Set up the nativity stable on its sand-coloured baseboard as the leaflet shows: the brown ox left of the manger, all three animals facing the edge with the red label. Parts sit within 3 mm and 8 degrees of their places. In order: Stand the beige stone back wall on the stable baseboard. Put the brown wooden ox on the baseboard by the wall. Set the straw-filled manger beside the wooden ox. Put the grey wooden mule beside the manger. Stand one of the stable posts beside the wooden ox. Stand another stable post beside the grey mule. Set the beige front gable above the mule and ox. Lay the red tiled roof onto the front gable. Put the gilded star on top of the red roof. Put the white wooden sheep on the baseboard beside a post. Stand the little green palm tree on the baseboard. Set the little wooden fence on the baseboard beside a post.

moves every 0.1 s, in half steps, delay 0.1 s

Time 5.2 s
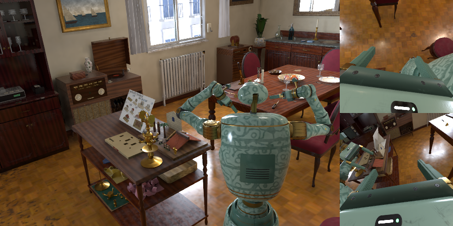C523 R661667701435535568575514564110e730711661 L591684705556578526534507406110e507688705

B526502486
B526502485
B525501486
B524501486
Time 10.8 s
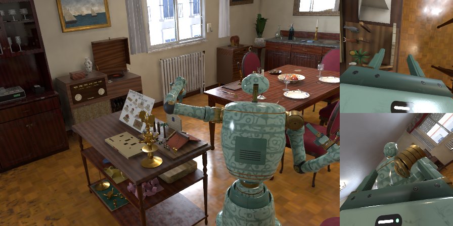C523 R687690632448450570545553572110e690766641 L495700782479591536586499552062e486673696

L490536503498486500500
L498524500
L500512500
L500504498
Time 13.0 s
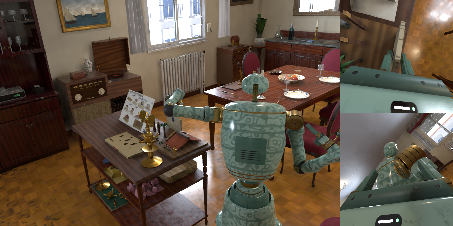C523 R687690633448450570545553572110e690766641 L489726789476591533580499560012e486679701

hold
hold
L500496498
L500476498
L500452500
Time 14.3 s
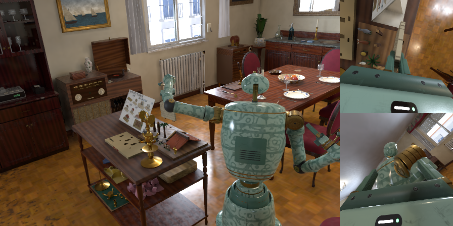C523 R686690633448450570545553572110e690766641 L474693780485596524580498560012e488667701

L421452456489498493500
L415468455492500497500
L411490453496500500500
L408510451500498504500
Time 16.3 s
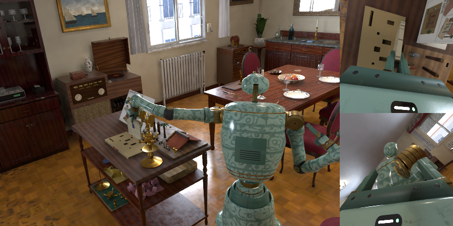C523 R686690633448450570545553572110e690767640 L412718751476591533579499561012e485683694

hold
hold
hold
L502498500
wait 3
L500500500
L500504500
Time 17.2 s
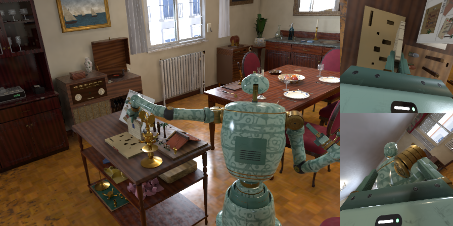C523 R686690633448450570545553572110e690767640 L413718752476591533579499561012e485683694

L502508500
L502508500
L500508500e500512500
L500510500
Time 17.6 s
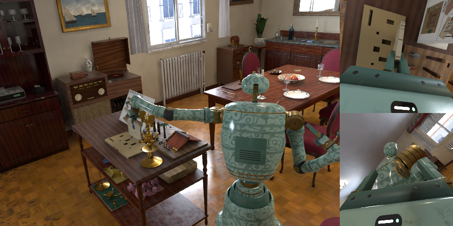C523 R686690633448450570545553572110e690767640 L413720752476591533579499561012e485684693

L500510500
L502508500
L502508500
L500510498
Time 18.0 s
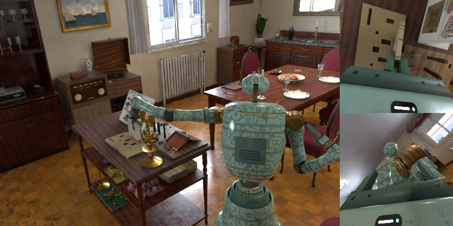C523 R687690633448450570545553572110e690766641 L413723752476591533579499561012e484686693

L500514498
L498500500
hold
hold
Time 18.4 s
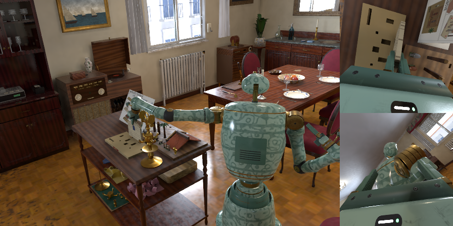C523 R686690633448450570545553572110e690766641 L413723752476591533579499561012e484686693

hold
hold
hold
L500498498
L500494496502500498500
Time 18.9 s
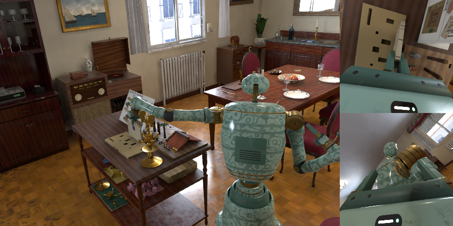C523 R687690633448450570545553572110e690766641 L413723752476591533579499561012e484686693

L500492496
L500494498
L500500498
L500504500
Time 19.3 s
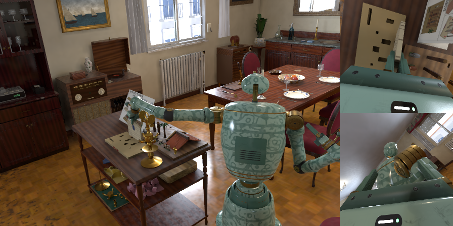C523 R687690633448450570545553572110e690766641 L412722752477591534579497561012e485685694

L500508500
L500508500
L500514498
L500518498
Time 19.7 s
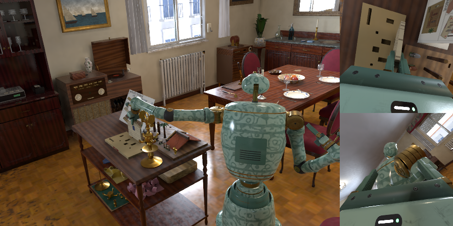C523 R687690632448450570545553572110e690766641 L413723752477591534580498561012e484686693

L498500500
hold
hold
hold
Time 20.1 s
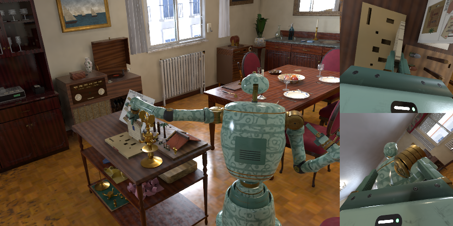C523 R686690633448450570545553572110e690766641 L412723752477591534579497561012e484685694

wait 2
L500500498
L502502498
L502502498
L500502500
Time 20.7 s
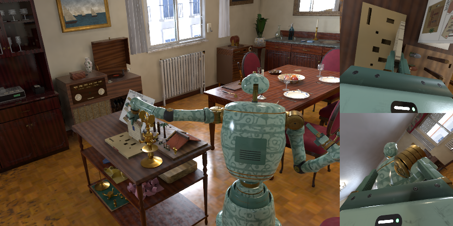C523 R686690633448450570545553572110e690766641 L412723752477591534580498561012e484686693

L500502500
L502504500
L502504500
L502502498
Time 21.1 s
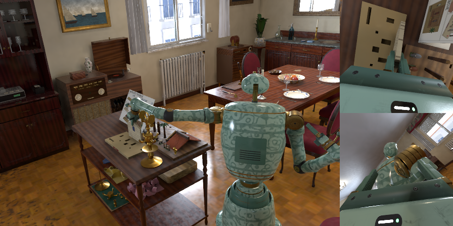C523 R686690633448450570545553572110e690766641 L412725752477591534580498561012e484686693

L502502500
L500504500
L500504500
L502502500
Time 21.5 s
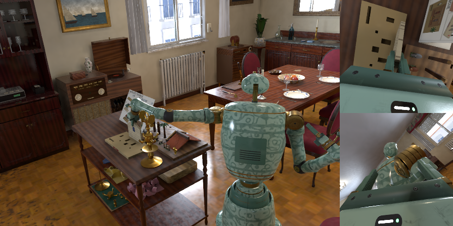C523 R686690633448450570545553572110e690766641 L412726752477591534580498561012e484687693

L502502500
hold
L500502498
L500504500
hold
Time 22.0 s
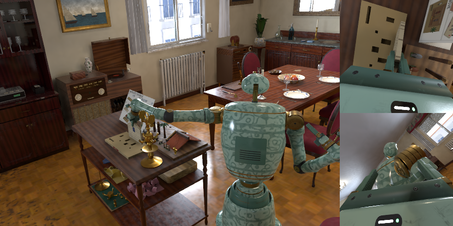C523 R687690632448450570545553572110e690766641 L412726752477591534580498561012e484687692

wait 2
L500504498
hold
L498506500
L496504500
L498504502
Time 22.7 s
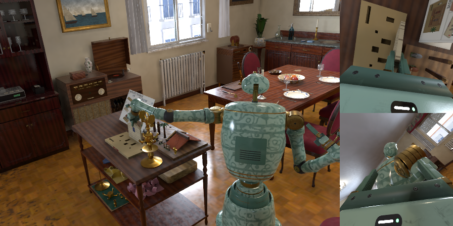C523 R687690632448450570545553572110e690766641 L412726751477591534580498560012e484687693

hold
L502506502
hold
L502504502
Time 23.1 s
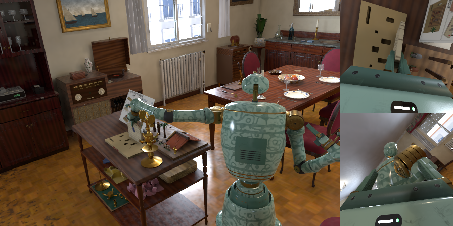C523 R687690632448450570545553572110e690766641 L412726752476591534580498561012e484687693

L502504498
L502504496
hold
L500506496
L497504494
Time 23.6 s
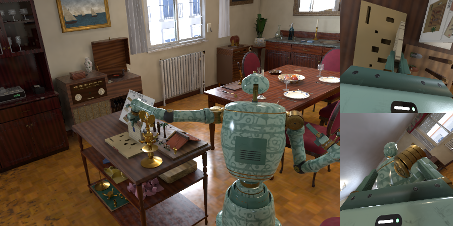C523 R687690632448450570545553572110e690766641 L413726752476591534580498560012e484687692

L497504494
L495504494
L496504496
L496504496
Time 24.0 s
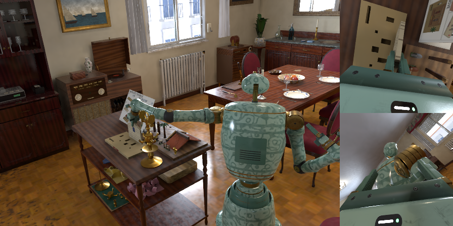C523 R687690632448450570545553572110e690766641 L412726751477591535580497560012e484687693

L496504498
L496504502
hold
L498504504
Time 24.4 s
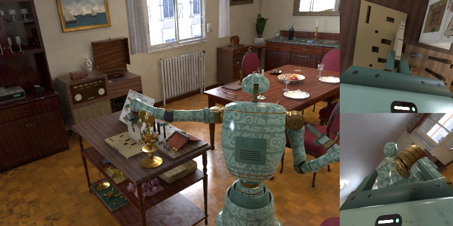C523 R687690632448450570545553572110e690766641 L412726751477591535580497561012e484687693

L499504506
L501506508
L503506506
L503506506
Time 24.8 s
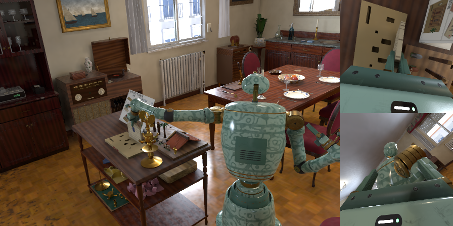C523 R687690632448450569545553572110e690766641 L412726752477591534579498561012e484687694

L503506508
L503504506
L504506504
hold
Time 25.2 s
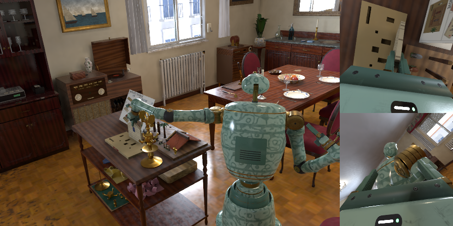C523 R687690632448450569545553572110e690766641 L413726752476591533579499561012e484687693

L504506504
L504504502
L504504498
L504504496
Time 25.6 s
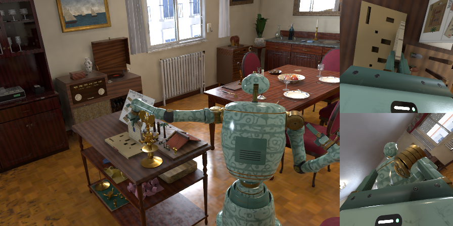C523 R687690632448450570545553572110e690766641 L413726752475591533580500561012e484687692

L501504494
L501504492
L501504492
L499504492
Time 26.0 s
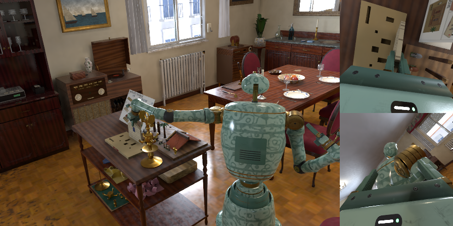C523 R687690633448450570545553572110e690766641 L413726751476591534580498560012e484687691

L499504492
L497504494
L496504496
L496502500
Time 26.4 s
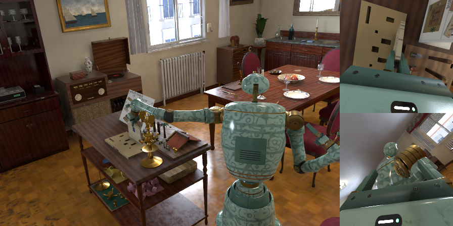C523 R687690633448450570545553572110e690766641 L412726751477591535580497560012e484687692

L496502500
L498504498
L500504498
hold
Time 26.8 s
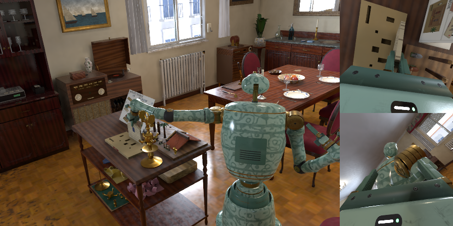C523 R687690632448450570545553572110e690766641 L412726751477591535580497560012e484686693

L500506498500500500500
hold
L498504498
hold
L496504500500500500500
